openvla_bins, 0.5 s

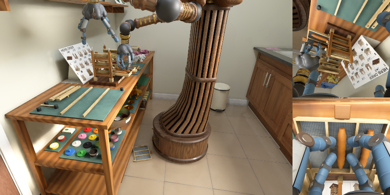R -168 -246 1365, -5 89 45, -82 22 -53, 37, tips 0 -28 179, 30 2 178, 2 29 178, -27 -1 178. L -287 -359 1005, -7 76 65, -54 52 -66, 180, tips 0 100 179, 146 0 157, 0 -99 179, -145 0 158. Base. Camera 1302, 0 -90 -44

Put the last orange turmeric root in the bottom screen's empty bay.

158 81 167 128 128 128 50 128 128 128 128 127 129 127 128 129 127 129 128 128 128 128 128 128 128 235 128 128 128 128 128 128 128 128 128 128 128 128 128 128 128
